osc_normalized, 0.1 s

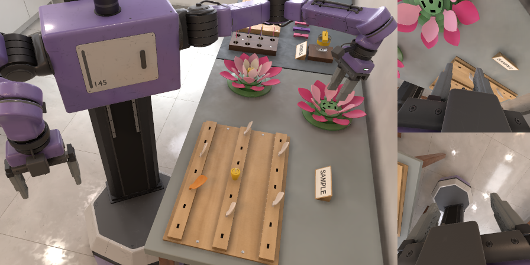R 421 -213 234, 0 0 -100, 0 -100 0, 94. L 315 581 184, -3 -23 -97, 99 -12 0, 40. Base. Camera 958 -93 840, -66 25 -70, 35 94 1

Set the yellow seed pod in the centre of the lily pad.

[0.000, 0.000, 0.000, 0.000, 0.000, 0.000, -1.00, 0.051, -0.094, 0.002, 0.014, -0.002, -0.266, 0.15, 0.000, 0.000, 0.000]
